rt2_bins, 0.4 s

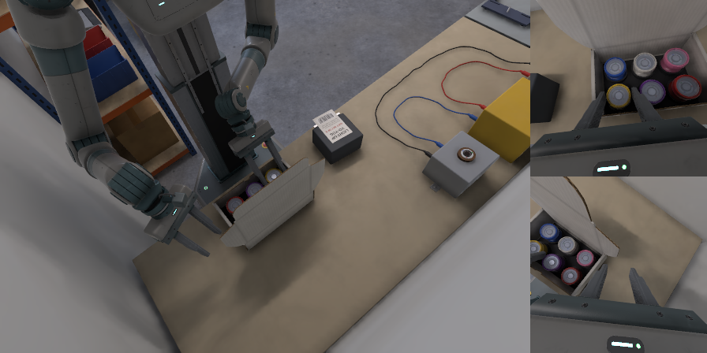R 476 -294 151, 39 18 -90, 47 -88 3, 52. L 381 -28 46, 59 0 -81, 0 -100 0, 61. Base. Camera 818 -243 908, -45 19 -87, 60 79 -14

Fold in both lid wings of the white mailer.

0 142 147 128 127 132 147 152 128 128 155 128 128 127 133 128 128 128
